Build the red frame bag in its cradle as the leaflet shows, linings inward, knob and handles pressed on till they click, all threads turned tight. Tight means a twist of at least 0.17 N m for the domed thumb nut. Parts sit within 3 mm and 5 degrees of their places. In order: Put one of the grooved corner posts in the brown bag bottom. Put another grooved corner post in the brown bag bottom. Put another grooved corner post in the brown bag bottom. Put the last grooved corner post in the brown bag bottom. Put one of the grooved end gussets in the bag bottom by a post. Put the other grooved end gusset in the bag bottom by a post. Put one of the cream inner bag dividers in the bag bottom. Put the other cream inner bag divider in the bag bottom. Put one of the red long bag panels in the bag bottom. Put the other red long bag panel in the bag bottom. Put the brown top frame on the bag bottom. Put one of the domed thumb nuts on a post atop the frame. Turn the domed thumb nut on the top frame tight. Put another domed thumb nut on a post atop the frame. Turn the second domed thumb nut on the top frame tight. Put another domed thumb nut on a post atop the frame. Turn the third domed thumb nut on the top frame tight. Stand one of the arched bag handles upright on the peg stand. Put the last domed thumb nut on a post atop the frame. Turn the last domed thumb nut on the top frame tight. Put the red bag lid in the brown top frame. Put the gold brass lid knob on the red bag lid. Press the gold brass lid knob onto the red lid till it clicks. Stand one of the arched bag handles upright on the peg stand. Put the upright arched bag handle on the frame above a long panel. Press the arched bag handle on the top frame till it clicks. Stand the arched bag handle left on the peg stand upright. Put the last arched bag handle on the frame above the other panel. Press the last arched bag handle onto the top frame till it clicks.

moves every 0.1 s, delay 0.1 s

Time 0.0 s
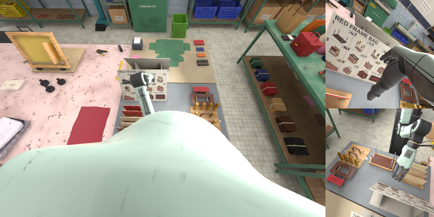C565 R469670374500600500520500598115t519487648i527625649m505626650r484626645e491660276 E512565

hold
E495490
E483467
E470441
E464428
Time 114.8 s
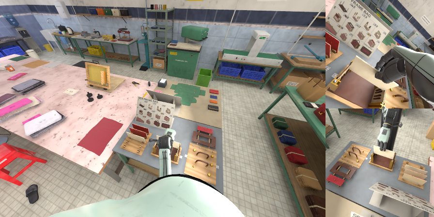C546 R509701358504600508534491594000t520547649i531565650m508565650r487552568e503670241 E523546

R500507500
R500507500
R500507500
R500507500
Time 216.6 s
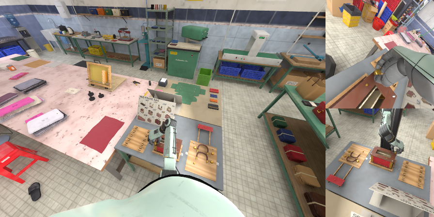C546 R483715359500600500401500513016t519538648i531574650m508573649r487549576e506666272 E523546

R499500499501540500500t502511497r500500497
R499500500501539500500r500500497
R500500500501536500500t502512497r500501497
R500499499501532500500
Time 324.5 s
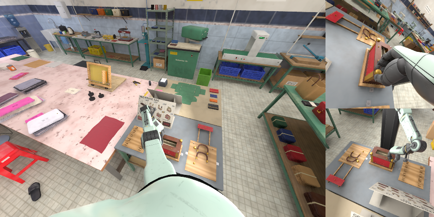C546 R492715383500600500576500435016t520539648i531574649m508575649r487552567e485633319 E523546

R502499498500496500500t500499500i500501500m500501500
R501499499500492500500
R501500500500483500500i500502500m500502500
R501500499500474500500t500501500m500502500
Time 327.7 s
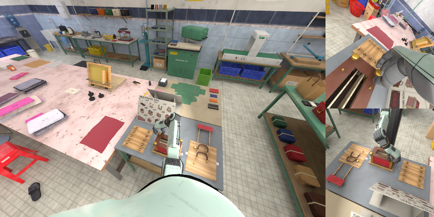C546 R492715382501600501401500514030t519532649i531581650m508581650r487549580e511652300 E523546

R500498501499467500500
R500499500499470499500
R499499500499475500500
R499499500499486500500
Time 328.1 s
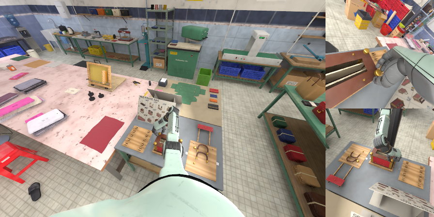C546 R492715382500600500406500466030t519532649i531581650m508581650r487549580e511639315 E523546

R500499500
hold
hold
R500500500500501500500t500504500i500496500m500496500
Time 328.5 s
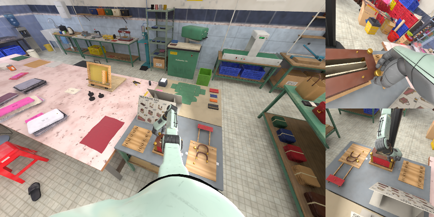C546 R492715382500600500409500459030t519532649i531581650m508581650r487549580e510638317 E523546

Rt500506500i500493500m500494500
R500501500500502500500
R500500500500503500500t500506500i500494500m500494500
R500500499500504500500t500504499i500497499m500498499r500500499
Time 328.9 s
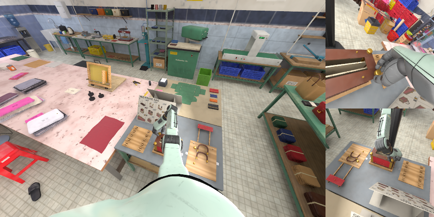C546 R492715382500600500408500461020t519537649i531575651m508576650r487549580e511638316 E523546

R500500499500507500500t501509497i499495498m500496498r500500497
R500500500500517500500t502514496i499494498m500495497r500500496
R500500500500527500500t502513496
R500499499501531500500t502513496i499494498m500495498r500500497
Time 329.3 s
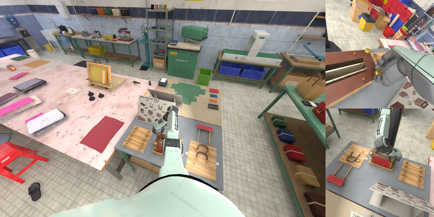C546 R492715382500600499402500480016t519538649i531573650m508574650r487549577e511646307 E523546

R500500499501534500500t502514496i499492498m500494498r500500497
R500500499500538500500r500500497
R500500500500539500500r500500497
R500500500501538500500m499493497r500501497
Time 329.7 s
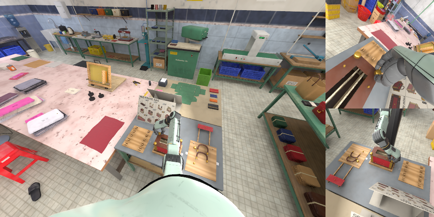C546 R492715382500600499406501534016t519539648i532573650m508574650r487549573e510658290 E523546

R500500499501536500500
R500500500501535500500r500501497
R500500500501533499500
R500500500501531499500m500494498r500501497
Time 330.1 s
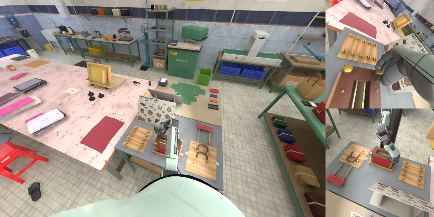C546 R492715382499600499438500578016t519539648i532573650m507574649r487550570e506665275 E523546

R500500500500530500500
R500500500500529500500
R500500500500529499500
R500499500500529499500
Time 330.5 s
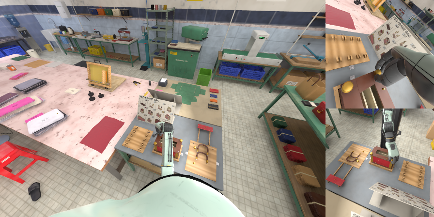C546 R492715382499600499479501598016t519539648i532573650m508574650r487551568e503667268 E523546

R500500500501528499500
R500500500501528499500
R500499500500529500500
R500500500500530500500
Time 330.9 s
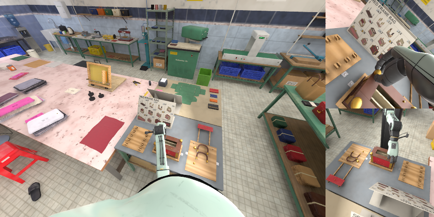C546 R492715382500600500522500597016t520539648i532573650m508574650r487551567e500667267 E523546

R500500500500530500500
R501499500499531500500
R501499500499533499500
R500500500499534499500
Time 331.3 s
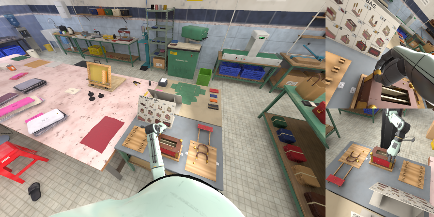C546 R492715382499600500565500576015t520539649i532573650m508573650r487551567e496665274 E523546

R500500500500536500500
R501500500500539500500t502513496i498492497m500496498r500501500
R501499500499540500500
R501499501499539500500
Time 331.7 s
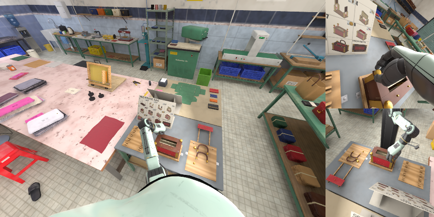C546 R492715382499600501596500529015t520538649i532573650m508573649r487551567e489658289 E523546

R501499500499538500500
R501499500499537500500
R501499500499533500500
R501499500499529501500
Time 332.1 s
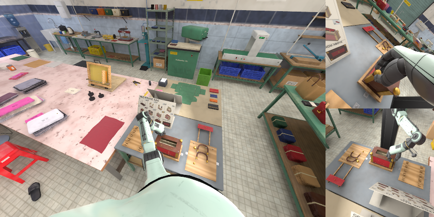C546 R492715382500600501596500472016t520538649i531572650m508573649r487552567e485646306 E523546

R501499500499528501500t503515496
R501499500499526501500
R501499500500517501500
hold
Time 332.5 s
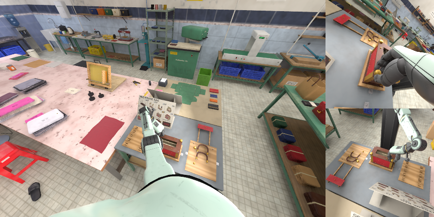C546 R492715382501600500578500437016t520538649i531572650m508573649r487552567e485634318 E523546

hold
hold
R501499500500498501500t501508498i499496499m500498499
R501499500500497501500t500501500i500499500m500499500
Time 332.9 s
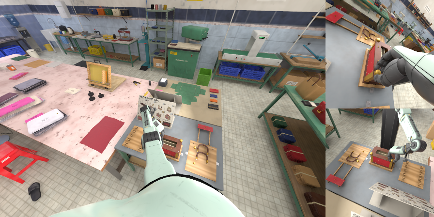C546 R492715382500600500576500435016t520538649i531572650m508573649r487552567e485634318 E523546

R500499499500496500500t500499500i500501500m500501500
R500499500500492500500
R500500500500483501500t500500499i500502500m500502500
R500501500500474501500m500502500
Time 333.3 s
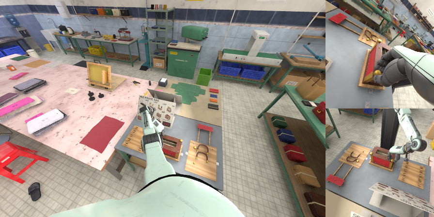C546 R492715382500600500583500444019t520535649i531574650m508574649r487552567e485639313 E523546

R500501499500470500500t500496500i500505500m500505500
R500500499501467500500t500494500i500506500m500505500r500498505
R499501499501464500500i499505500m500505500r500499506
R500501499501462500500t500498500r500499506
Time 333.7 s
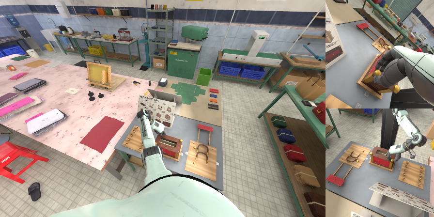C546 R492715382499600500599501487029t520531649i531579650m508579649r487550570e486652297 E523546

R500501499501460500500t500501500r500499507
R500501499501459500500
R501500500501460500500r500498505
R500500500501462500500
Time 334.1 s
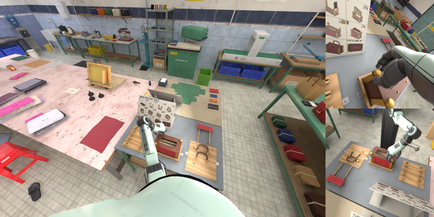C546 R492715382500600499589501546030t520531649i531580650m508581649r487549578e492662280 E523546

R500500500501464500500
R500501500501465500500
R500501500501467501500
R500500500501469501500
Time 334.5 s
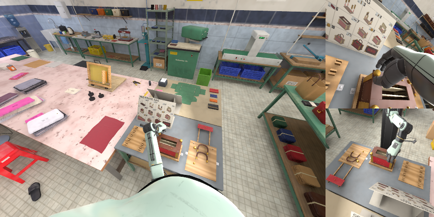C546 R492715382501600499552500585030t520531649i531580650m508581649r487548580e498666269 E523546

R501499500501471501500
R500500500501471501500
R500500500500471501500
R500500500500472501500
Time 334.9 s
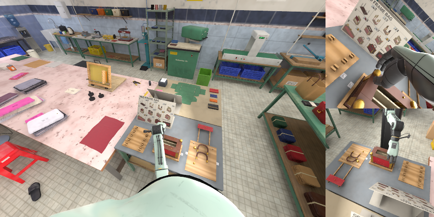C546 R492715382500600499509500600030t520531649i531580650m508581649r487548580e502667266 E523546

R501500501501472501500
R501500501500471501500
R500499501500470501500
R500499501500470501500
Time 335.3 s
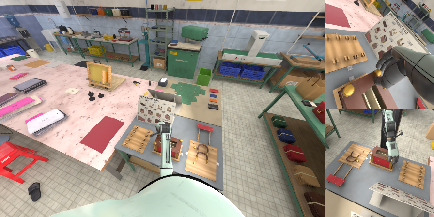C546 R492715382501600500466501594030t520531649i531580650m508581649r487548580e505666271 E523546

R500500500500470501500
R500500500500469501500
R501500500499466500500
R501499501499464500500
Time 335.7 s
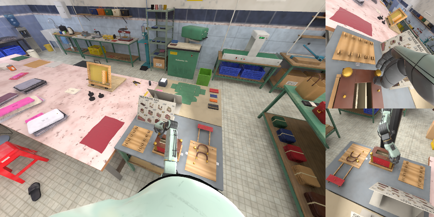C546 R492715382501600500426500568030t520531649i531580650m508581649r487548580e508662282 E523546

R500499502499463501500
R500500501499461501500
R500499500499460500500
R500499500499462500500
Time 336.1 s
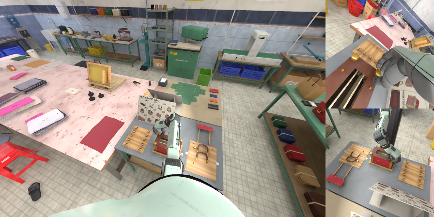C546 R492715382500600500401500515030t520531649i531580650m508581649r487548580e511652300 E523546

R500499501499466500500
R499499500499468500500
R499498500499475500500
R500498500499487500500
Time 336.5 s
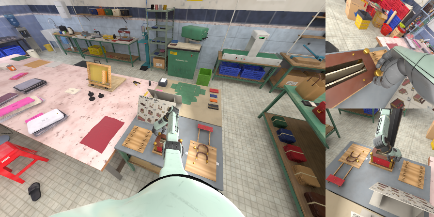C546 R492715382500600500406500465030t520531649i531580650m508581649r487548580e511639315 E523546

hold
R500500499500500500500
hold
hold
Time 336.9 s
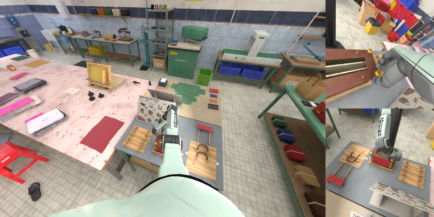C546 R492715382500600500409500459030t520531649i531580650m508581649r487548580e510638316 E523546

hold
hold
R500500500
R500500500
R500500501
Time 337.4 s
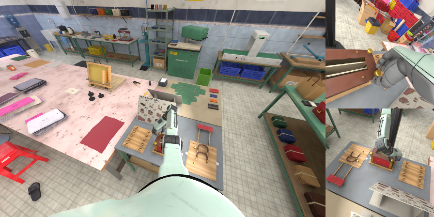C546 R492715382500600500409500459030t520531649i531580650m508581649r487548580e510638316 E523546

hold
hold
R500501500500501500500t499501500i500498500m501499500
Rt499505500i500495500m501496500
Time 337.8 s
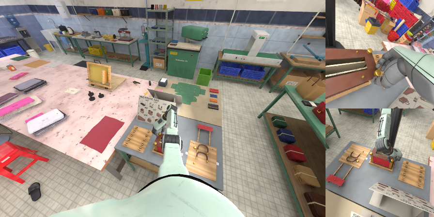C546 R492715382500600500409500459030t520531649i531580650m508581649r487548580e510638317 E523546

R500500499500502500500i500494500
R500500500500502500500t500505500i500494500m500496500
R500500500500504500500t500504500i500495500m500496500
R500500500500507500500t500504500i500497500m500496500
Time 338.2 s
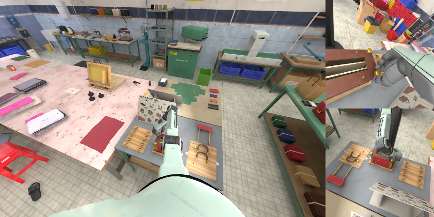C546 R492715382500600500408500462020t519536649i531574650m508576650r487548580e511639315 E523546

R500500500500517500500t500501500m499500500
R501500500500527500500t501506498i499496498m499499499r500501499
R501500499500531500500t502511497i499494498m499497498r500500496
R500500499501534500500t502514496i499492497m500495498
